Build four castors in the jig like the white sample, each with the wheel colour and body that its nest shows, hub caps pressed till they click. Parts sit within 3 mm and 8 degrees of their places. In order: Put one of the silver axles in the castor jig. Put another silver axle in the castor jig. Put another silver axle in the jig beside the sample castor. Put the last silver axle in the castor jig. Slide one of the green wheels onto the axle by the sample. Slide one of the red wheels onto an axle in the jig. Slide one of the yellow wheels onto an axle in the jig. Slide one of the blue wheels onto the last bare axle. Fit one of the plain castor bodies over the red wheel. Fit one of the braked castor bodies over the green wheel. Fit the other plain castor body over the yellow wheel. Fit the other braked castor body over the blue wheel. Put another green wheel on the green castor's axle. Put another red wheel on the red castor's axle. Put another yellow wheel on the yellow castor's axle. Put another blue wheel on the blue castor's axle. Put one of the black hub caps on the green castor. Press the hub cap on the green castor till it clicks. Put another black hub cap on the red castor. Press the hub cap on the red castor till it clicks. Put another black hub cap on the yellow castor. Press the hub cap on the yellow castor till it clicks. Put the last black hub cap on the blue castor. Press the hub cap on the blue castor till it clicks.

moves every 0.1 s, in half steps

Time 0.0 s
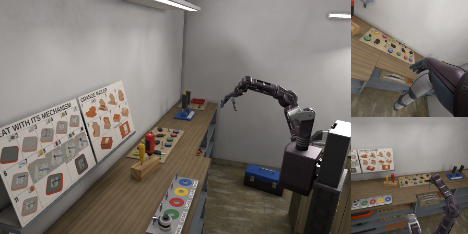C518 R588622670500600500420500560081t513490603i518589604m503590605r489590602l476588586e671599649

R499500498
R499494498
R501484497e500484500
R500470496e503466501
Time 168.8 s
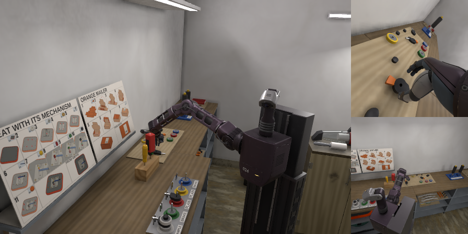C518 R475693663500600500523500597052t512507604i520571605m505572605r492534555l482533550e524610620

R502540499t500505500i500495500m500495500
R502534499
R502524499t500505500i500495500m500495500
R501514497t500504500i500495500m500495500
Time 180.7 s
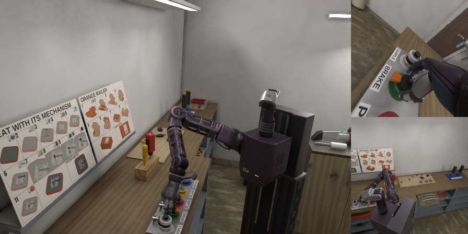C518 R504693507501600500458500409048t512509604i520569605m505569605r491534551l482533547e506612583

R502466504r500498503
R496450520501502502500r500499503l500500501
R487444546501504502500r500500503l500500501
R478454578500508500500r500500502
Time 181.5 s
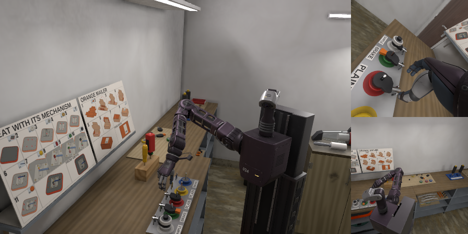C518 R497682536500600500445499417052t512507604i520572605m505572605r492534555l482533549e519610614

R496508591502520499500e555532584
R500506580503516501500e555478549
R499506588503520501500
R500506605503524501500
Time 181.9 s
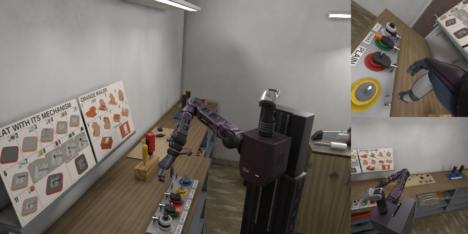C518 R497683554500600499434499425052t512507604i520572605m505572605r492534555l482533550e531610627

R506506615502526499500
R510506620502524499500
R512506615502524499500
R513506616502524499500
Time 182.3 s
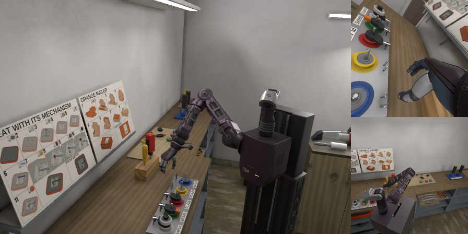C518 R498684576499600499423499436052t512507604i520572605m505572605r492534555l482533550e547598633

R513508616502524499500
R513508616502524499500
R510508615502524499500
R506506615502524499500
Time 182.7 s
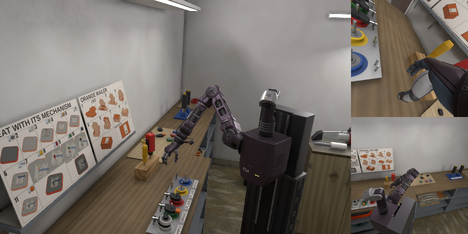C518 R500686603500600499412499452052t512507604i520572605m505572605r492534555l482533550e559593634

R498506613503524501500
R489506613503526501500
R474506609502526499500
R460506604502526499500
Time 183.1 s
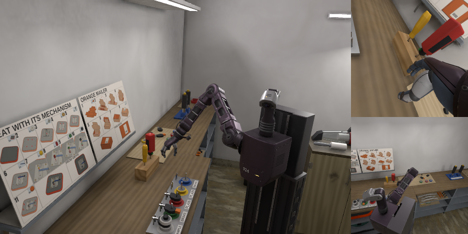C518 R498687624499600500406499466052t512507604i520572605m505572605r492534555l482533550e559590633

R442508595502526499500
R426506586502524499500
R413506572502522499500
R403506561503520501500
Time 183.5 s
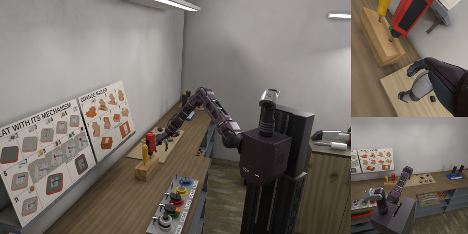C518 R481688645501600500401501485052t512507604i520572605m505572605r492534555l482533550e544594628

R400506550501518502500
R399504543501514502500
R408504534501508502500
R419504526501504502500
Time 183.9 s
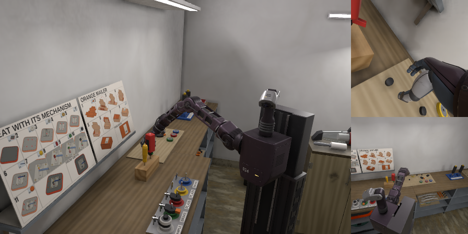C518 R462689653501600501400501492052t512507604i520572605m505572605r492534555l482533550e528606623

R437502518
R453502512501502502500
R472500507
R490500503
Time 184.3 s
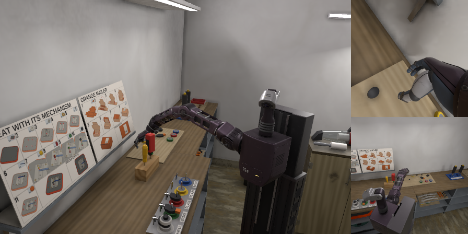C518 R453690656500600501400500493052t512507604i520572605m505572605r492534555l482533550e522616622

R499498498
hold
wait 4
R503498496
hold
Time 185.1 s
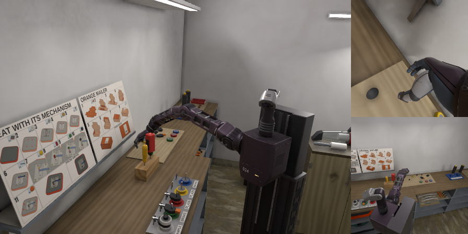C518 R453690656500600501400500493052t512507604i520572605m505572605r492534555l482533550e522617622

hold
hold
B498499500
B493494500
B486488500
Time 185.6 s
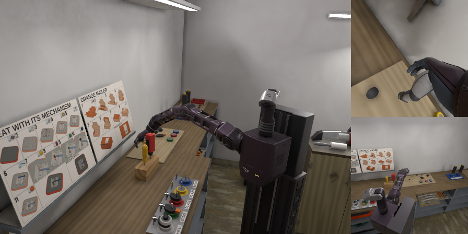C518 R453689657500600501400500493052t512507604i520572605m505572605r492534555l482533550e523616623

B478482500
R504502503 B471477500
B465472500
B459467500
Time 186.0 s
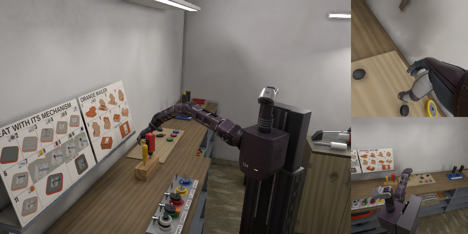C518 R455690669500600501400500493052t512507604i520572605m505572605r492534555l482533550e526617638

B455464500
B452461500
B449458500
B446456501
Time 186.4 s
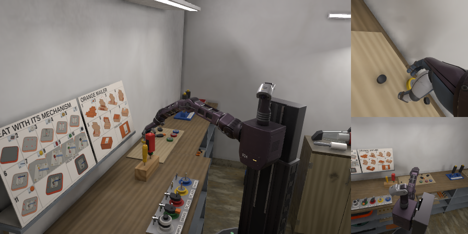C518 R461690694500600501400500493052t512507604i520572605m505572605r492534555l482533550e531617664

B445456501
B445456500
B445456500
B447457500
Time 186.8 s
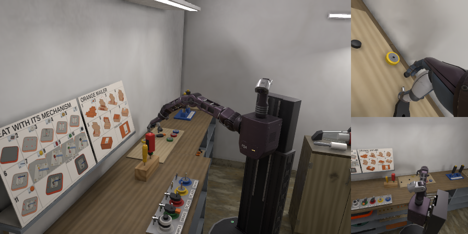C518 R467690727500600501400500493052t512507604i520572605m505572605r492534555l482533550e537616693

B451460500
B455463500
B460468500
B464472500
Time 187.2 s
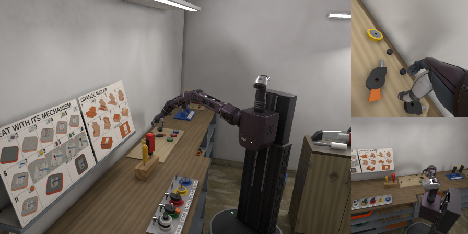C518 R472690752500600501400500493052t512507604i520572605m505572605r492534555l482533550e542616718

B470476500
B477481500
B485487500
B492494500
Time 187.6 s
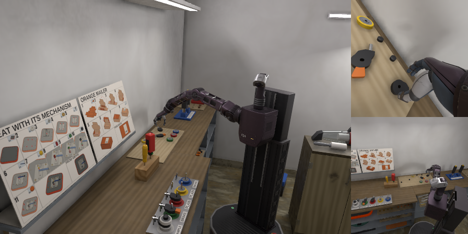C518 R475690765500600501400500493052t512507604i520572605m505572605r492534555l482533550e544616731

hold
hold
hold
hold
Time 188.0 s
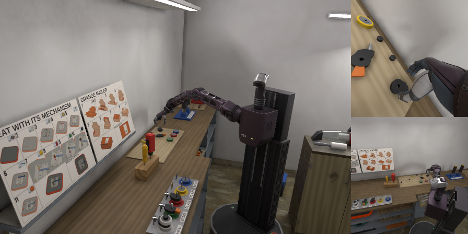C518 R475689765500600501400500493052t512507604i520572605m505572605r492534555l482533550e545616731

hold
hold
hold
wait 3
R503510496
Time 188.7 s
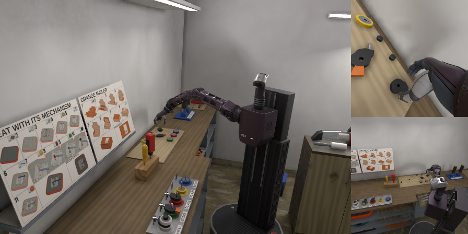C518 R475690766500600501400500493052t512507604i520572605m505572605r492534555l482533550e545616731

R504520496498500501500
R504534496
R503538496t500505500i500495500m500495500
R504536498
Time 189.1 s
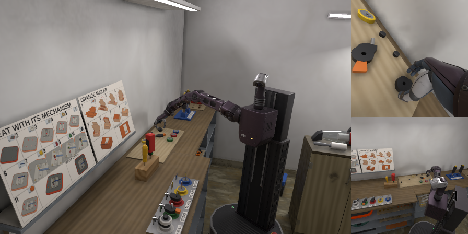C518 R475697765500600500400500493048t512509604i520570605m505570606r492534555l482533550e545621733

R504524498t500505500i500495500m500495500
R504514498t500504500i500495500m500495500
R501506497t500504500i500495500m500495500
R501502497t500504500i500495500m500495500
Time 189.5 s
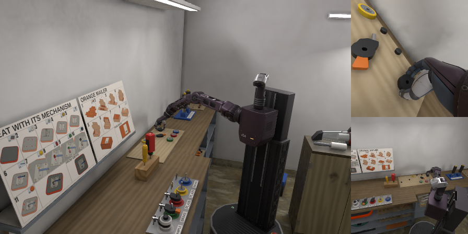C518 R475700765500600500400500493039t513513604i520564605m505565606r492534555l482533550e545624734

Rt500499500i500495500m501500500
R503500496i500495500
Rt500501500i500499500m500499499
Rt501511499i499497500m500494499r500500499
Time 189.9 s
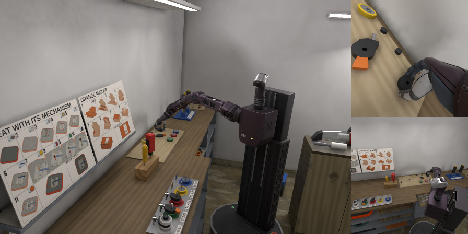C518 R475700765500600500400500493038t512511605i520560606m506565605r492534555l482533550e545624734

Rt502520496i499494498m499490497r500500497l500500498
Rt502525494i499490497m500488497
R503488496t501523494l501500498
R504466494t500516497i499492499m500490498r500500498l501501498
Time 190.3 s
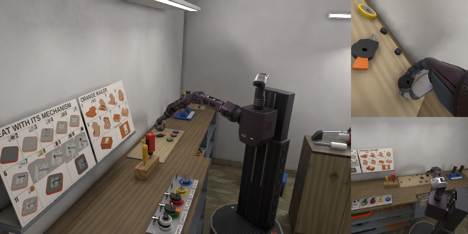C518 R475700765500600500400500493034t513515604i520560605m506563605r492534553l482533548e545623734

R507448474r500500498
R516444447500498500500r500500498l500500498
R524452421500494500500t501516497i499492498m499490497r500500498l500500498
R531468404502492499500t501519496i499491498m499489497r500500498
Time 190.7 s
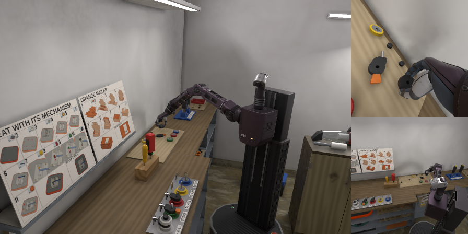C518 R479689753499600500400499491034t513515604i520560605m505563606r492534550l482533545e547608730

R533480395501490497500t502521495i499490497m499488496r500500498l500500498
R533486390499486498500t502524494i499489497r500501498l500501498
R532488388499484498500m500488496
R533488390500484500500
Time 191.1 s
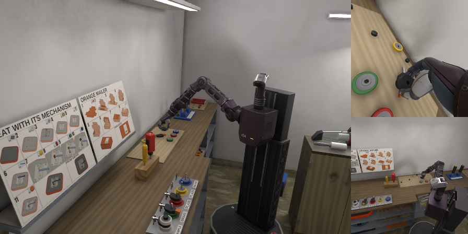C518 R485686731500600501402500481033t513515604i520559605m505562605r492535548l482534543e553595728

R533488390500484500500r500501499l500501499
R533488390497484499500
R534488387497484499500
R533488390500484500500
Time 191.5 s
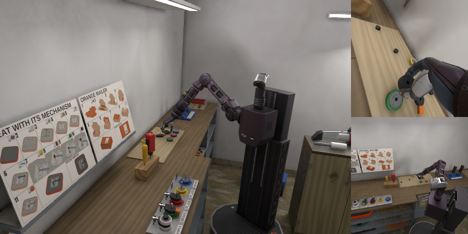C518 R492684708500600500404500471033t513515605i520559605m506562605r492535547l482535542e557591727

R531488391500484500500
R531490391499484498500
R531490391499484498500
R533488390500484500500
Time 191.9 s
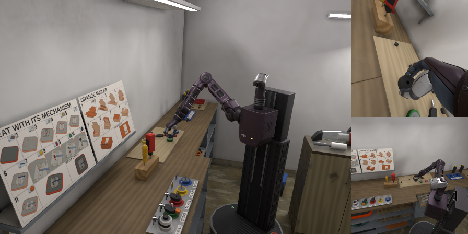C518 R498682686500600501408501460033t513515605i520559605m506562605r492535547l482535542e556589724

R533488390498484501500
R533488390497484499500
R532488393499484498500
R532488388500484500500e467496447
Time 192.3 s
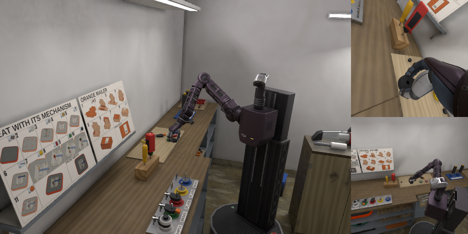C518 R505679664500600501414501450033t513515605i520559605m506562605r492535547l482535542e551589718

R533488390498484501500e469496442
R532488388498484501500e467502443
R533488390498484501500e464516451
R531488391498484501500e463526456
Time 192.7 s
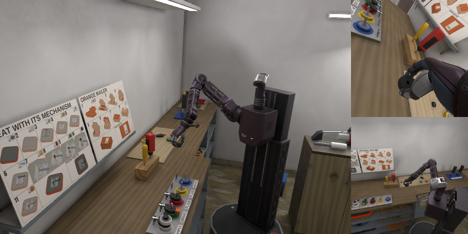C518 R512677641500600501420500440033t513515605i520559605m506562605r492535547l482535542e544589706

R531488391499486498500e463530452
R531486391499486498500e465530443
R532486393498486501500e468530440
R530488398498488501500e470532439
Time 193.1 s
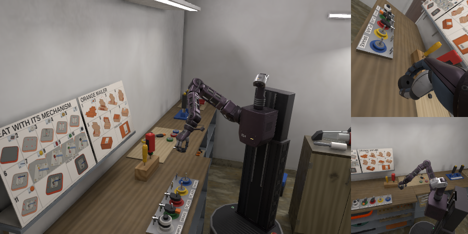C518 R517675621500600501425501434033t513515605i520559605m506562605r492535547l482535542e537594694

R528490408498492501500e476526438
R524490421e483522444
R520490437498498501500t501520495i499492498m499489496r499501499e490518453
R515492453t500517497i499493499m499491498
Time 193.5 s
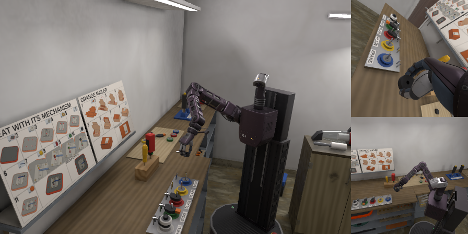C518 R522673603500600501428501431034t513515604i520559605m505562605r491536547l482535542e533599681

R510496471
R506498486
Rm500491497
hold
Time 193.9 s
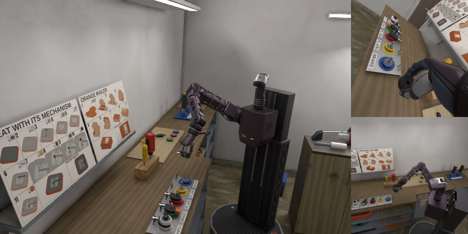C518 R523673601500600501428500431034t512514605i520560606m505563606r491536547l482535542e533599678

hold
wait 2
R501498502
hold
R503498501
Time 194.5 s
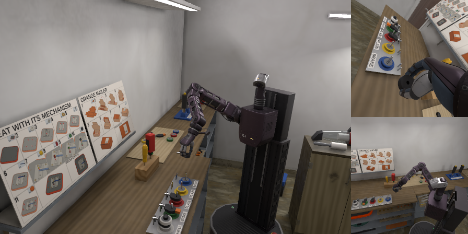C518 R523673601500600500428500431034t512514605i520559606m505563605r491536547l482535542e533599678

hold
hold
B501501500
B506505500
B515514500
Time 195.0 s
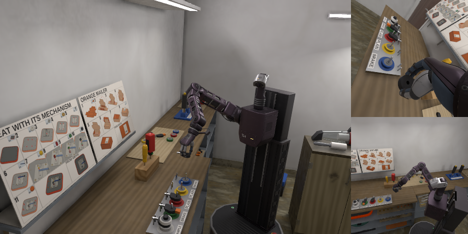C518 R523673600500600500428500431034t512514605i520559606m505563605r491536546l482535542e533599677

B526524500
B535533500
B542539501
B545541501
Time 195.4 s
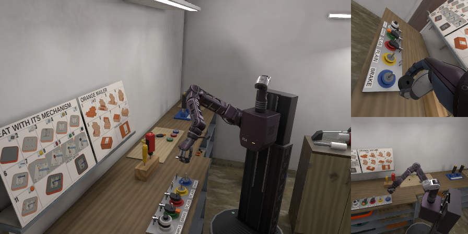C518 R521673581500600500428500431034t512514605i520559606m505563605r491536546l482535542e531599658

B544541501
B541539500
B536533500
B528526500
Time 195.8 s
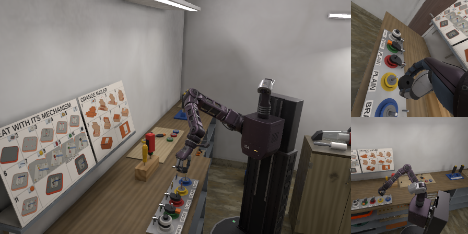C518 R517673556500600501428500431034t512514605i520559606m505563605r491536546l482535542e528599634

B518517500
hold
hold
hold
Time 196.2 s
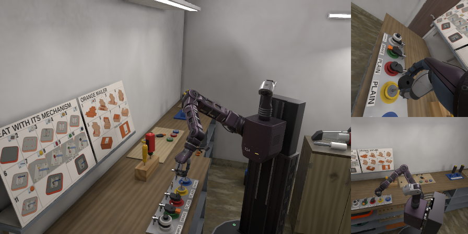C518 R517673550500600501428500431034t512514605i520559606m505563605r491536546l482535542e527599628

hold
hold
hold
hold
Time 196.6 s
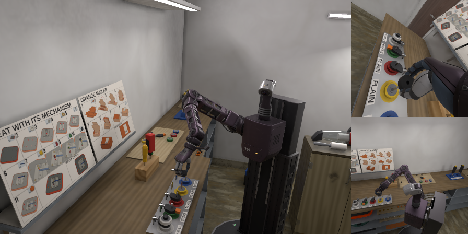C518 R516673551500600501428500431034t512514605i520559606m505563605r491536546l482535542e527599628

hold
hold
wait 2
R498508501
R496518502
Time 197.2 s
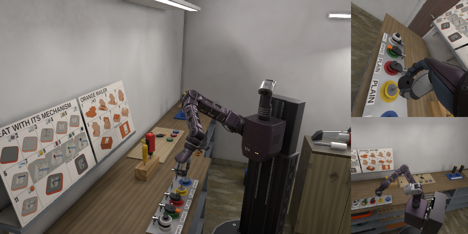C518 R516673551500600500428500431034t512514605i520559606m505563605r491536546l482535542e527599628

R496528502
R500532500
R502530499
R504526498
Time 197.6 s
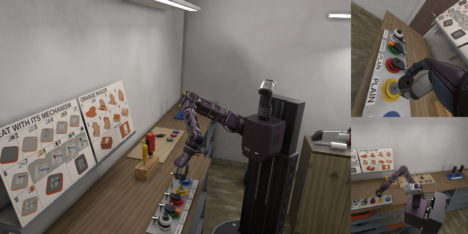C518 R515680551500600501428500431034t512514605i520559606m505563605r491536546l482535542e525603626

R502520499
R503516501
R503512501
R502510499
